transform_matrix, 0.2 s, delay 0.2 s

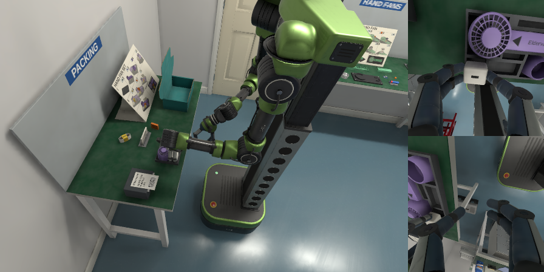R 292 45 66, 21 27 -94, -94 -20 -27, 39, tips 0 -28 145, 12 27 146, -12 27 147. L 425 150 63, 0 0 -100, -1 -100 0, 36, tips 0 25 145, 12 -27 146, -12 -28 146. Base. Camera 266 826 1083, 2 -63 -78, -99 -12 8
right matrix: 0.257 -0.943 0.210 0.292 -0.943 -0.198 0.267 0.045 -0.210 -0.266 -0.941 0.066; gripper: 0.039; thumb: 0.000 -0.028 0.145; index: 0.012 0.027 0.146; middle: -0.012 0.027 0.147
left matrix: 1.000 -0.014 0.000 0.425 -0.014 -1.000 -0.002 0.150 0.000 0.002 -1.000 0.063; gripper: 0.036; thumb: 0.000 0.025 0.145; index: 0.012 -0.027 0.146; middle: -0.012 -0.028 0.146
base: 0.000 0.000 0.000

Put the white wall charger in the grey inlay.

right matrix: 0.257 -0.943 0.209 0.292 -0.943 -0.198 0.267 0.045 -0.211 -0.266 -0.941 0.066; gripper: 0.038
left matrix: 0.998 0.004 0.064 0.426 0.007 -0.999 -0.053 0.151 0.063 0.054 -0.997 0.060; gripper: 0.021; thumb: 0.000 0.010 0.140; index: 0.012 -0.014 0.142; middle: -0.012 -0.015 0.144
